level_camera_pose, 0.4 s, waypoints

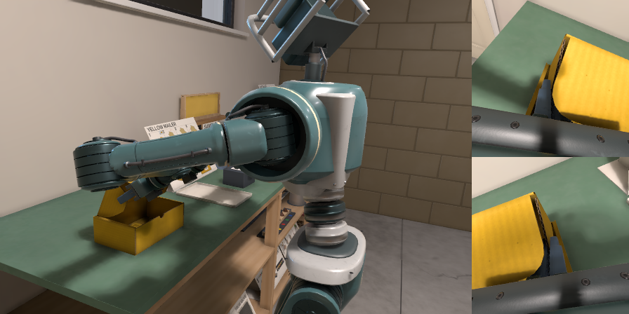R -212 373 1151, -70 59 40, 53 5 85, 2. L -299 373 972, -76 59 27, 30 -5 95, 2. Base. Camera 526, 1 24 97, 100 -5 0
R447593538430559540553505585002 L425593493424559527530495595002 B500500500

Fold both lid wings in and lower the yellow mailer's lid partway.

R451600537415532542546504589000 L429601491412533535536496593000
